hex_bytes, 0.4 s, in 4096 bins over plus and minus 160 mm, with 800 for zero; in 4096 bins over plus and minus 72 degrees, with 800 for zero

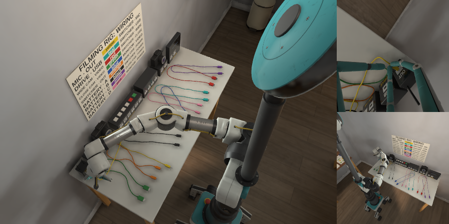R -396 1317 433, -35 92 15, -85 -38 35, 19, tips 0 -29 167, 7 -6 197, -5 -8 196. Base. Camera 1367, 0 85 53, 100 0 0

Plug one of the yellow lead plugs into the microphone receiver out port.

7FE8418117FF7F681EE3D8008008007F87F67F27B480E81F800800800
